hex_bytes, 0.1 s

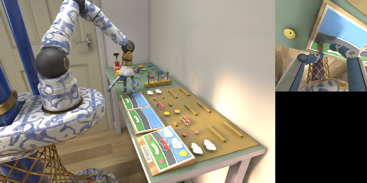R -86 427 885, -11 98 -19, 20 -17 -97, 83, tips 0 -1 143, 33 14 148, -97 56 127. Base. Camera 470, -1 44 90, 100 3 0

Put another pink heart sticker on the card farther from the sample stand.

9088817F87D0833823698800800800800800800800800800800800800
